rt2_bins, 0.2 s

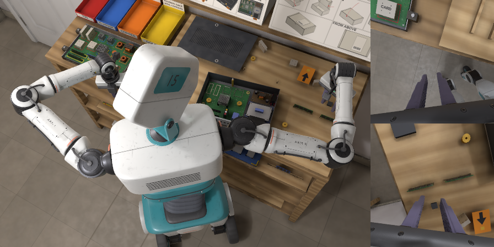R 211 -660 69, 3 -5 -100, 88 47 1, 42. L 421 170 107, -1 0 -100, -25 -97 0, 26. Base. Camera -433 -78 1448, 45 1 -89, -18 -98 -10

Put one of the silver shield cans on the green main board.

0 122 95 122 112 120 117 172 128 128 128 128 128 128 204 128 128 128
